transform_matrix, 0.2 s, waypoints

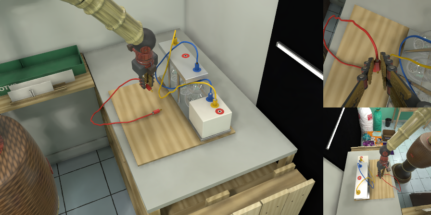R 672 160 998, 13 34 -93, 97 16 19, 16. Camera 240 -734 1773, 36 64 -68, 85 -53 -6
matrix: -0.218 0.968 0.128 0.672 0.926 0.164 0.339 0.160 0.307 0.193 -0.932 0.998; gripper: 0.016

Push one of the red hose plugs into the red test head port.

matrix: 0.039 0.972 0.231 0.685 0.873 -0.146 0.465 0.150 0.486 0.184 -0.854 1.034; gripper: 0.000
